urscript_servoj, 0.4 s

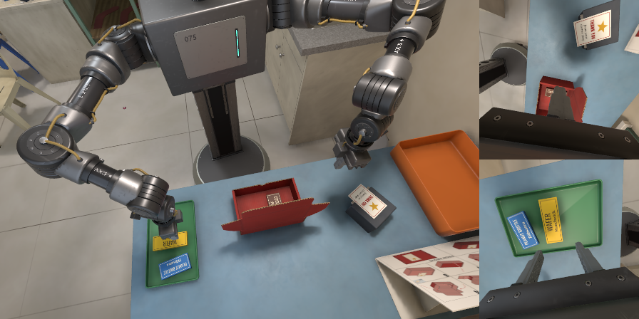R joints 94 34 -116 95 -70 0 65, 529 -302 894, -1 -8 -100, -100 8 1, 63. L joints 110 34 -115 96 -70 18 54, 553 261 1032, -1 -9 -100, 99 -13 0, 0. Torso joints 778. Base. Camera 810 -105 1717, -48 10 -87, 31 95 -6
servoj([1.6413, 0.5872, -2.0271, 1.6530, -1.2304, -0.0031, 1.1339]) # right
rq_move(110) # right
servoj([1.9237, 0.5887, -2.0125, 1.6742, -1.2279, 0.3155, 0.9482]) # left
rq_move(255) # left
set_torso([0.778])
set_base([0.000, 0.000, 0.0000])

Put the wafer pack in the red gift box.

servoj([1.5982, 0.6354, -2.0434, 1.5470, -1.1943, -0.0099, 1.0728]) # right
servoj([1.9243, 0.5910, -2.0124, 1.6765, -1.2278, 0.3151, 0.9481]) # left
rq_move(254) # left
set_base([0.000, 0.000, -0.0002])
